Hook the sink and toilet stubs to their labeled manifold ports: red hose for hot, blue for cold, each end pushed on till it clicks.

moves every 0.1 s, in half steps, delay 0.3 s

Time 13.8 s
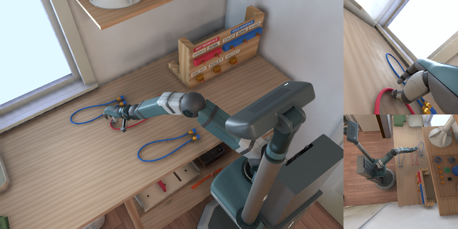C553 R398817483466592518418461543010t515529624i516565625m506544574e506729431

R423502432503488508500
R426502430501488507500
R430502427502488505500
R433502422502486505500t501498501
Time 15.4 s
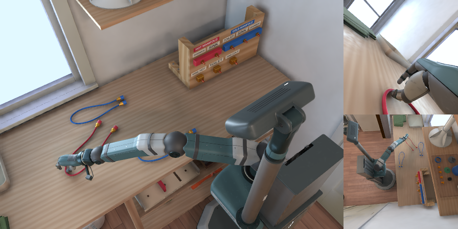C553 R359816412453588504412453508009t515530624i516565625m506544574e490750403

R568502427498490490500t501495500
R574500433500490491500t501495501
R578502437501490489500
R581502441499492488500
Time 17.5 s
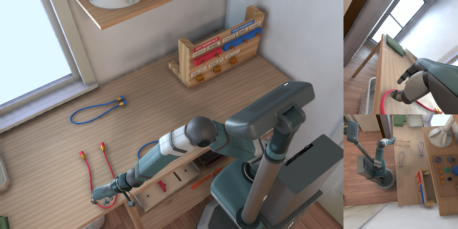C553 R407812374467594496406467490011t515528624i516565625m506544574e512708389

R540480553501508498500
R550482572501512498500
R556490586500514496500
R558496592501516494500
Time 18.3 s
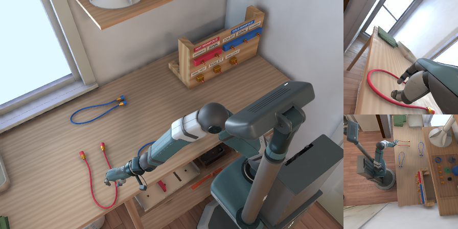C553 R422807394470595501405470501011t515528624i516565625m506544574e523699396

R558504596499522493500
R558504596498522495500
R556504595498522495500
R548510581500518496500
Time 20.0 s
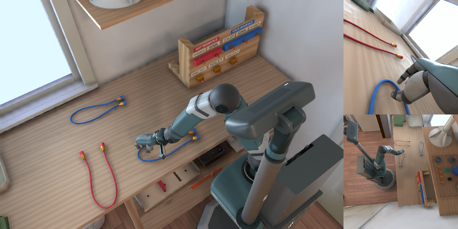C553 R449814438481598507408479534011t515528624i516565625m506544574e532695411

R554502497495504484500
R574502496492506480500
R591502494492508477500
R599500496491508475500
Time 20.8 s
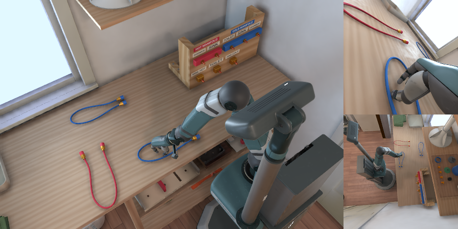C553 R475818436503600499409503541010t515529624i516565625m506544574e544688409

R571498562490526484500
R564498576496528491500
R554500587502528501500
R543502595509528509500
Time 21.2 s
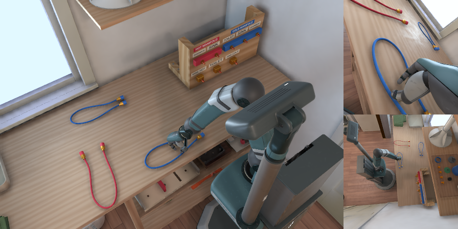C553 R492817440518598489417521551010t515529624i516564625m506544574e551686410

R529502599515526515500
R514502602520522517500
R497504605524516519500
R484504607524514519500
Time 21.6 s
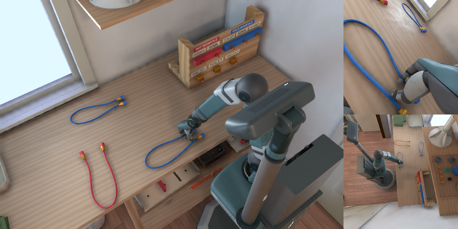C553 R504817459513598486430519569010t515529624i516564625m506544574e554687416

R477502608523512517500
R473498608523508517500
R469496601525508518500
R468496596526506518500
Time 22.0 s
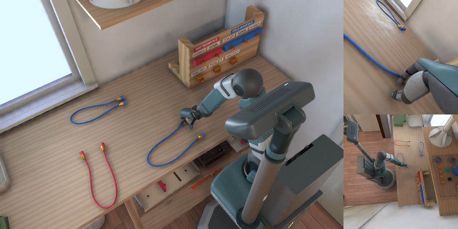C553 R502818478500600499438501578010t515529624i516564625m506544574e551690423

R458498589525502518500
R448498570519500512500
R450500514510492507500
R455500456504486502500
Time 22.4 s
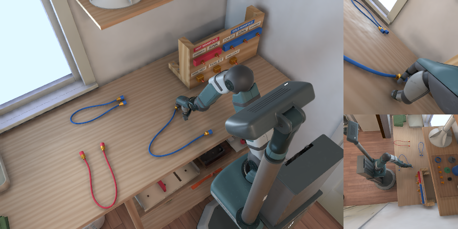C553 R495817500489598516443481580010t515529624i516564625m506544574e547696434

R473502418496486495500
R490502407487486491500t500500501
R502502402482486486500
R507504400482486484500t500499501
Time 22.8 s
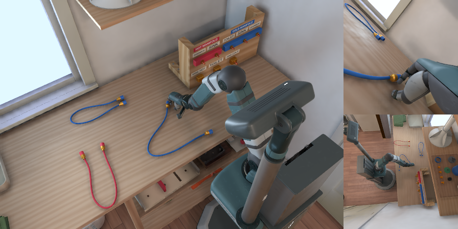C553 R484817504483596523441472575010t515529624i516564625m506544574e542700437

R516504400481486481500
R524504398481488481500t501497500
R531500399482488482500
R533498402481488481500
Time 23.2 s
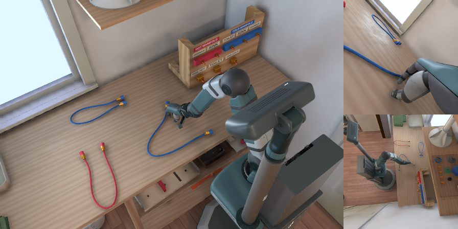C553 R485818483490599511431485571008t515531624i516564625m506544574e543694427

R529496411482488479500
R522496424483488480500t500501500
R514496444486490484500
R506494463490494488500
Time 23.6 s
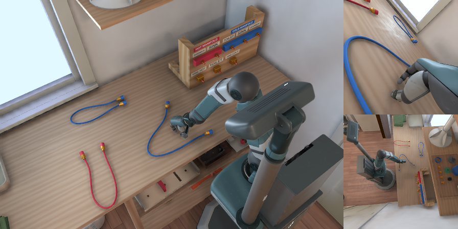C553 R493818459506600495424508564011t516528625i516564625m506544574e550688415

R499478486495496493500
R495464502
R495472504
hold
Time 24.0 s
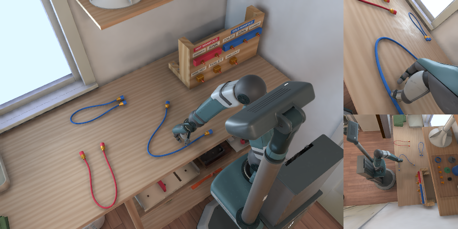C553 R497817448516598488421520558010t516529624i516564625m506544574e552686412

R499498502
hold
hold
R504496500
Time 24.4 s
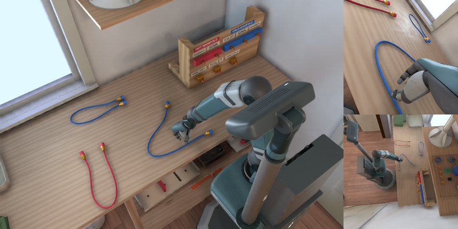C553 R496812449518598488421522557010t516529625i516564625m506544574e556685409

R512490499499502497500
R538486500495506493500
R565486500490512485500
R587490498484518483500
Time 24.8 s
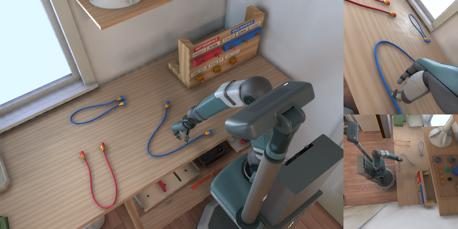C553 R497811449519597487421522558010t516529625i516564625m506544574e557685408

R594496497481522481500
R578504498484520483500
R553512498488514489500
R530520500493508492500
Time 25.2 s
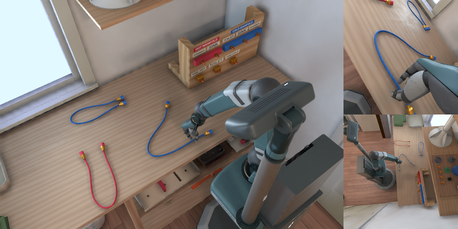C553 R514808447527593475433537564010t516529625i516564625m506544574e564683405

R517526502496504495500
R507530504
R502530505
R496518516502502501500
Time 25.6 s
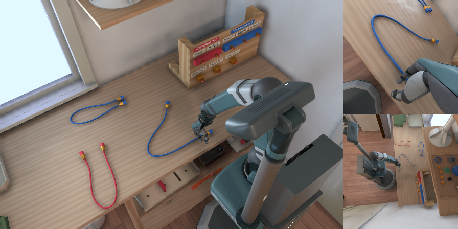C553 R522812447531589466440545566010t516529625i516564625m506544574e563683407

R491506534504506505500
R485500555508508506500
R480502568510510507500
R478502576511510508500
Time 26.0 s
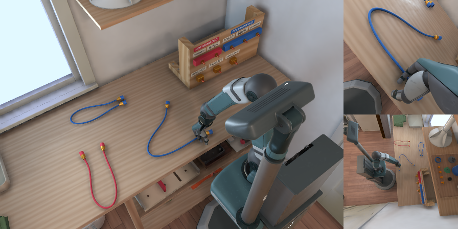C553 R521816450529590467441544568010t516529625i516564625m506544574e560685412

R480500577511508508500
R480500577511508508500
R480500577511508508500
R480500577511508508500
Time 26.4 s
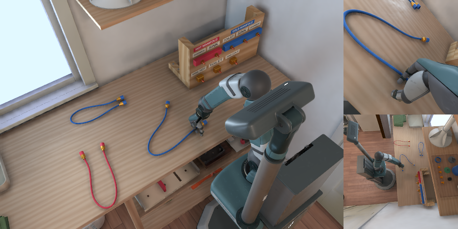C553 R516817464522593471443536574010t516529625i516564625m506544574e557687417

R480502577511506508500
R480502577511506508500
R478502576511506508500
R479502575512504507500
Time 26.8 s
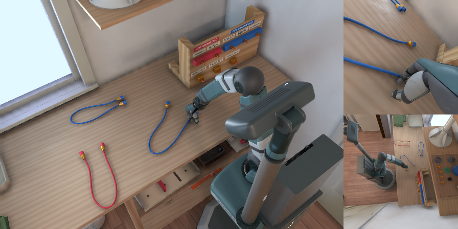C553 R511817481515596477446527580010t516529625i516564625m506544574e554690425

R480502573512504507500
R484500560511504506500
R489496542509504505500
R497478514
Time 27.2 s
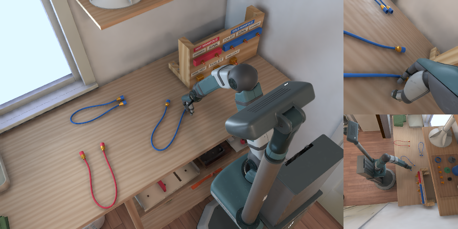C553 R505818500509599486448517584010t516529625i516564625m506544574e550695435

R505464491502500501500
R505472487
hold
R500500500
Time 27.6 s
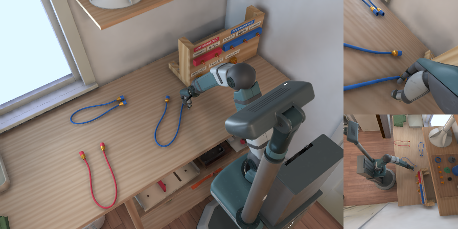C553 R504815505506599489449512585010t516529625i516564625m506544574e550696436

hold
hold
hold
R499488502507492499500
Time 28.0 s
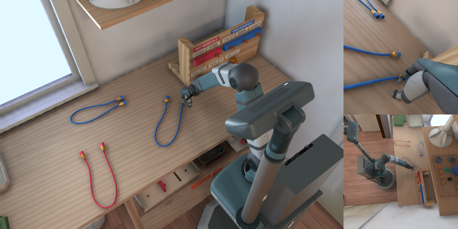C553 R504812504506599490449512585010t516529625i516564625m506544574e551694433

R497476501517480498500
R496482503525472495500
R496496507533466493500
R494504520538466493500
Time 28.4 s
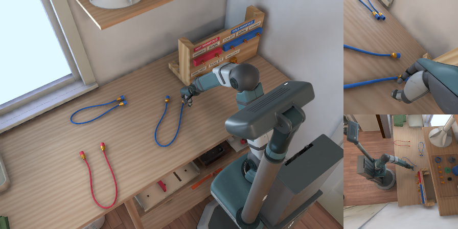C553 R504810504508600496443508582010t516529625i516564625m506544574e552693431

R492504528539468491500
R490504528540468489500
R492504523542470488500
R495502513542472488500
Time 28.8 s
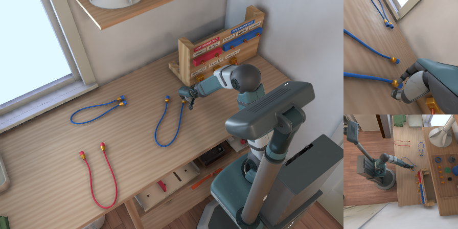C553 R503809508511597521427493568010t516529625i516564625m506544574e552692430

R496506503541474487500
R494514495532478490500
R493522492520486492500
R497516494509492496500
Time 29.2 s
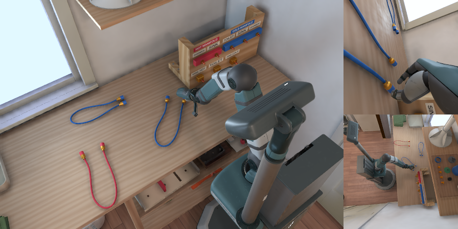C553 R502809513511585552413483546010t516529625i516564625m506544574e550695433

R499506497
hold
hold
R493508496495498497500
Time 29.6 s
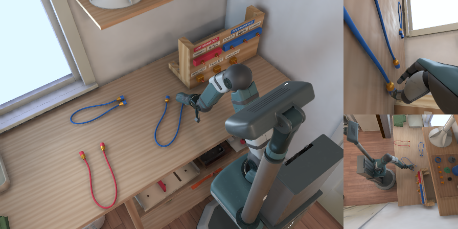C553 R501812512510576564408482535010t516529625i516564625m506544574e547697436

R489518492489496492500
R489528494
R494530499
R497520501
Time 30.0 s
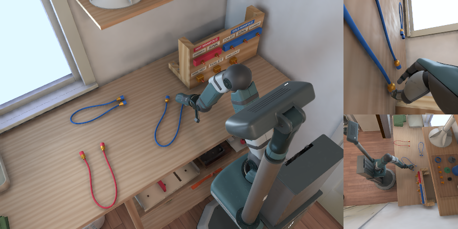C553 R500814511511578561407486534010t516529625i516564625m506544574e546698437

hold
hold
hold
Rt501505500i500497500
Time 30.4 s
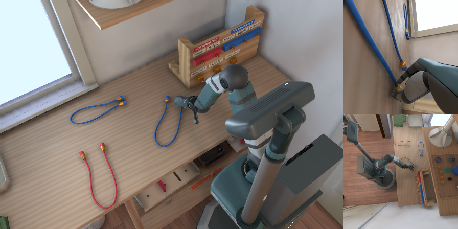C553 R499818511511579560407487534009t514530624i516564625m506544574e544700439

hold
Ri500496500
Rt502505500i500496500
Rt502505500i500496500
Rt502503500i500499500
Rt503511496i502490496m500500499
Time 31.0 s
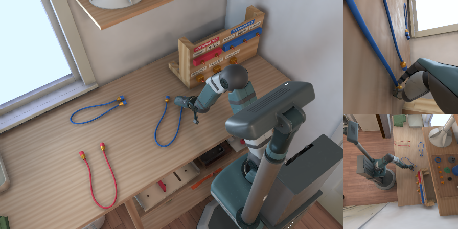C553 R499818511511579560407487534004t513533624i516561625m506544574e544700439

Rt504523491i504478491m500500497
Rt505531485i506471485
Rt505528488i505474488m500500497
R502492501498500499500t504520492i504481492m500500497
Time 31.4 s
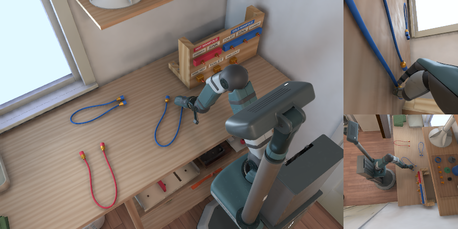C553 R499818511511579560407488534000t514536624i516558625m506544573e544700439

R504474500499500497500t503514495i502487495m500500497
R514454503501498494500m500500497
R529440504500496487500m500500497
R550434508500496479500m500500497
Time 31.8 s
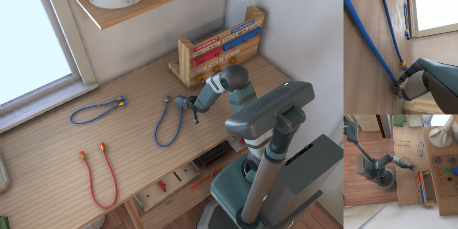C553 R499816511512579560407489534000t514537624i519559625m506544569e545698437

R569434511497494471500t502516495i502485495m500500497
R580440515497492467500m500500497
R587448519496490464500t503519493i504482493m500501498
R593456526494490463500t503522491i504478491m500501498
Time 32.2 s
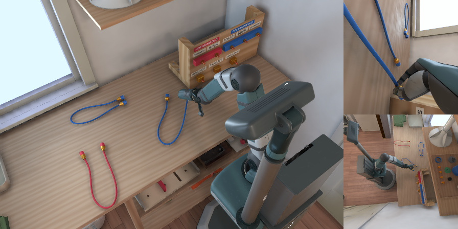C553 R507804512520577560405500532000t514537624i516559625m507544566e552692430

R596460532494490465500t503525489i504475489
R598466538495490466500t504528487i502472486
R598472540494488468500t504530485i502470484
R598476545493486467500
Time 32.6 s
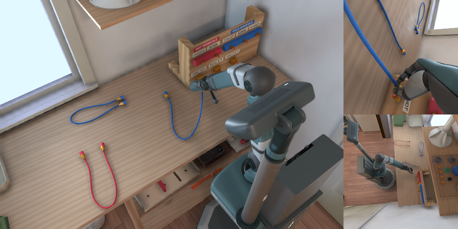C553 R526793517535572560406526524000t515537624i520559625m507545563e561687422

R598480549492486469500i505470485
R597480551493484471500
R597478551492482473500
R597476551490482472500
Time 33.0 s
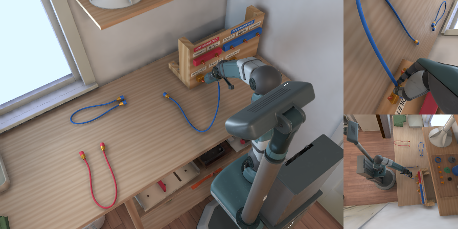C553 R549787527546564561415551512000t514538624i517559625m507545562e567687423

R595472552489480474500
R592472553490478477500
R591470555490476477500
R589468558489474478500
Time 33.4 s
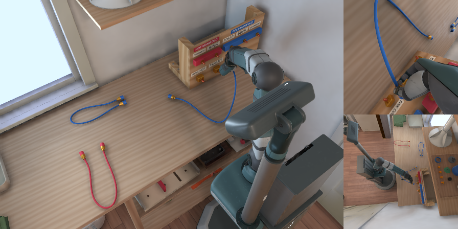C553 R569781538550559564426567496000t513538624i516559625m507545562e570689430

R584468560488472480500
R568474556490474484500
R544480550495480488500
R522488539497488494500
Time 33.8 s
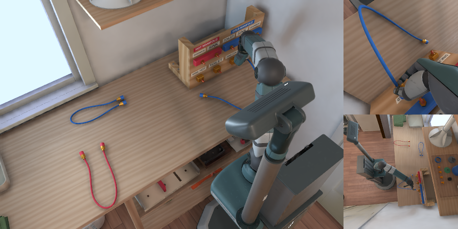C553 R586774550546557568441577476000t513538624i516559625m507545562e575694440

R507494526499494497500
R500498513501496498500
R500498504
hold
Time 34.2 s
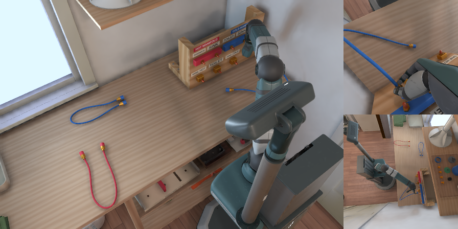C553 R592772559542557571448579467000t513538624i516559625m507545562e577699447

hold
R500500500
hold
R502498505499506502500
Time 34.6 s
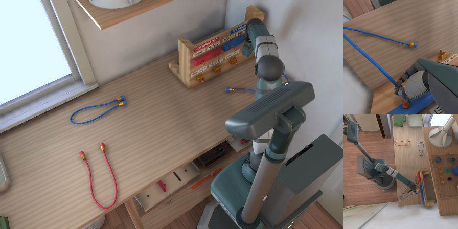C553 R592771560541556571449579467000t513538624i516559625m507545562e577700448

R503496515500514504500
R503498520500514504500
R498498517
R493498514
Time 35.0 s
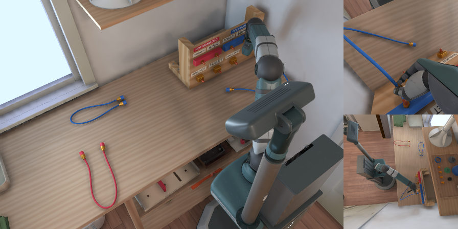C553 R592771561543557570447579469000t513538624i516559625m507545562e577700448

R491498513500500500500
R494500511
R497500505
hold
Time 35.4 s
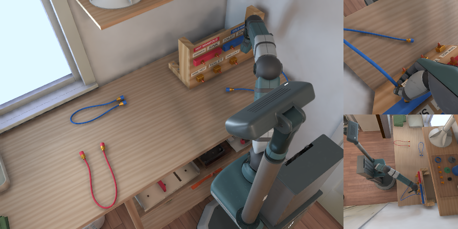C553 R591771565545558568444577471000t513538624i516559625m507545562e576704453

hold
hold
hold
hold
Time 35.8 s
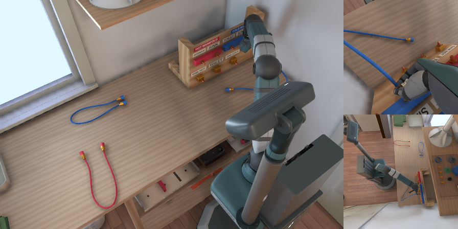C553 R590771565545558568444577471000t513538624i516559625m507545562e576704453

R498500504t506533484i507467483
R495500509t506533483i507466482
R492498516500498500500
R492496520t506534483
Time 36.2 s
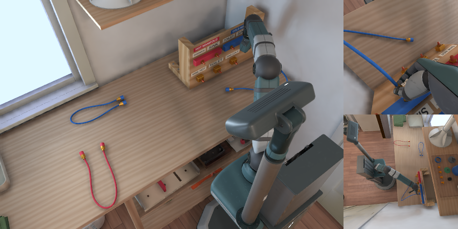C553 R590771566545558568444577471000t513538624i516559625m507545562e576704453

R489496526
R490496524
R498498508
R504502493
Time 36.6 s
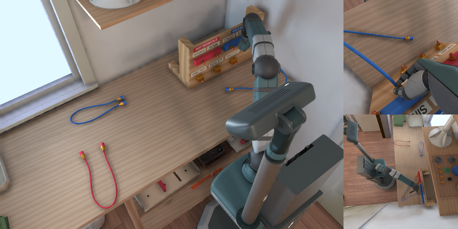C553 R589771568544559568444577470000t515538624i516559625m507545562e576706455

R505502491
hold
hold
R499500497
